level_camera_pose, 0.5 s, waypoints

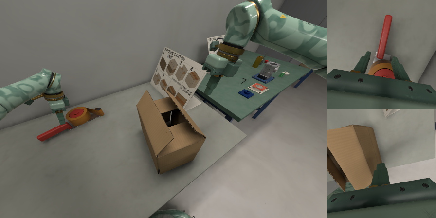R 168 245 331, -19 98 -9, 90 21 39, 0. L -531 440 358, -23 94 -24, -70 1 71, 55. Base. Head -3 46. Camera 524, 0 72 70, 100 0 0
R542561333481598491590521539000 L367610339477594476430501571055 B500500500 E500500

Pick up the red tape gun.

L364622337476594476430501571055
